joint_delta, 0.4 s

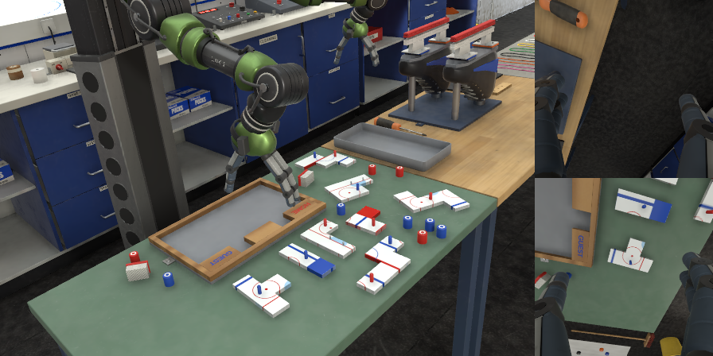R joints 15 39 38 -11 -116 -17, 577 -376 212, 0 0 -100, 100 0 0, 126, tips 0 -75 146, 12 74 147, -12 74 147. L joints 41 33 48 -27 -111 -44, 440 595 209, 0 0 -100, -100 0 0, 126, tips 0 75 145, 12 -74 147, -12 -74 147. Torso joints 834. Base. Camera 1050 -1124 693, -46 76 -46, 88 47 -10

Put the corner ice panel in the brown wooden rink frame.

R502508484500508499500 L497499502500497503500 B559466433
